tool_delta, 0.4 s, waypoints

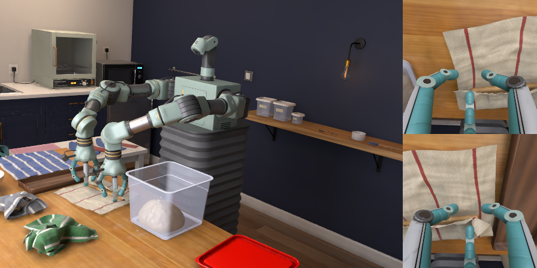R -415 635 1547, 3 100 3, -31 -2 95, 50, tips 0 -33 147, 28 17 147, -29 17 147. L -276 637 1423, 3 100 3, -98 3 20, 50, tips 0 33 147, 28 -16 147, -28 -16 147. Base. Camera 1579, 2 25 97, 100 -9 0

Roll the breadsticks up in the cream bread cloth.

R501500473502504500510t500496500i505503500m497502500 L501500473498503500510t500505500i504497500m495498500
